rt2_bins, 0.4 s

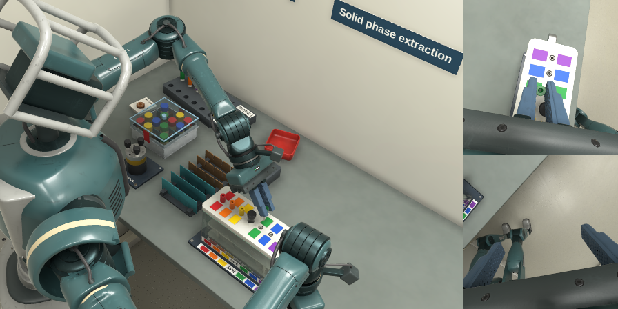R 381 -380 276, 0 0 -100, 0 -100 0, 110. L 467 -56 196, 27 -48 -84, -87 -50 1, 13. Base. Camera 59 -855 1188, 27 68 -68, 95 -32 6

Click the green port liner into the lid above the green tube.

0 128 128 128 128 128 128 0 119 121 125 128 128 128 255 128 128 128
